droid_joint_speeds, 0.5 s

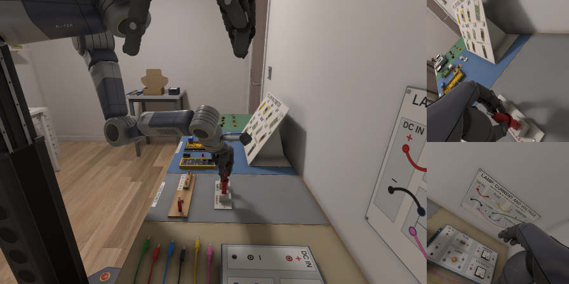R joints -39 102 59 101 -75 -101 -59, 488 -259 489, 0 0 -100, 100 0 0, 96, tips 15 -12 123, 21 106 124, 4 106 125, -13 107 122, -28 104 102. L joints -38 31 19 70 -47 -100 88, 509 123 108, 0 0 -100, -28 -96 0, 11, tips 16 -34 124, 23 -61 125, 6 -59 125, -9 -40 63, -21 -39 57. Torso joints 698. Base. Camera 548 -510 482, -11 92 -38, 99 12 0

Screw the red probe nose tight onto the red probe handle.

[0.00, 0.00, 0.01, -0.01, 0.00, 0.00, 0.00, 0.00, 0.000, 0.000, 0.000, 0.000, 0.000, 0.000, 0.000, 0.000, 0.000, 0.000, 0.000, 0.000, 0.000, 0.000, 0.000, 0.31, -0.61, -0.11, 0.76, 0.97, 0.93, -2.07, 1.00, 0.001, -0.010, -0.003, 0.000, 0.005, -0.001, 0.000, 0.004, -0.002, -0.001, -0.001, -0.010, -0.001, 0.000, -0.005, 0.000, 0.000, 0.000, 0.000]
